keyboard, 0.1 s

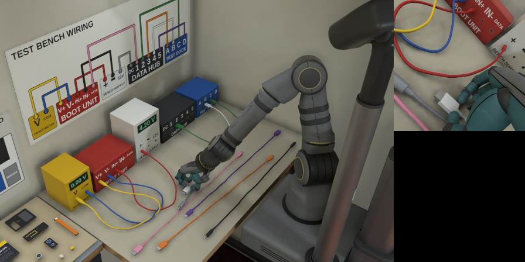R -10 993 1004, 2 100 -7, -84 5 54, 7, tips 15 25 90, 15 53 92, 6 37 62. Base. Camera 995, 1 61 80, 100 -2 0

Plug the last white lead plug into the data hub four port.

> d2 f1 w3 x1
